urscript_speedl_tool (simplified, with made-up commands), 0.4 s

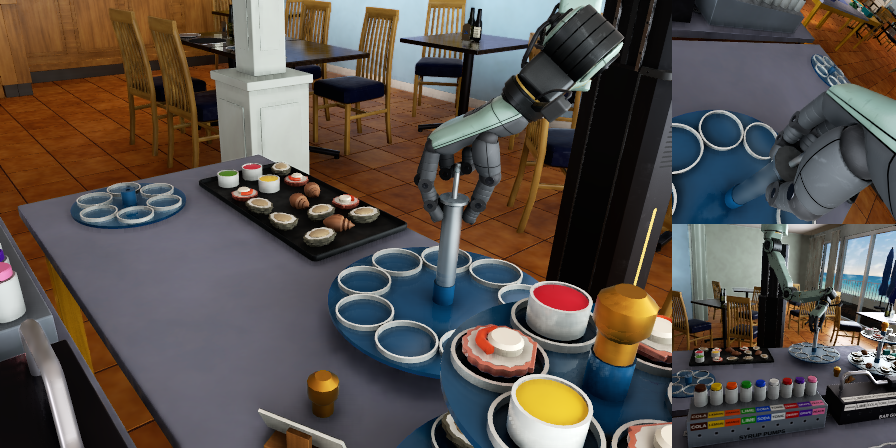R 168 320 732, -1 100 0, -92 -1 40, 22, tips 17 34 149, 31 76 150, 7 74 150, -14 52 68. Base. Camera 517, 1 43 90, 100 -1 0

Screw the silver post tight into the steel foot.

speedl(in_tool([0.000, 0.000, 0.000, 0.00, 0.00, 0.00]), a=5)
rq_move(160)
set_thumb([0.005, -0.027, 0.000])
set_index([0.001, 0.032, -0.002])
set_middle([0.002, 0.040, 0.001])
set_ring([0.000, -0.001, 0.016])
set_base([0.000, 0.000, 0.000])
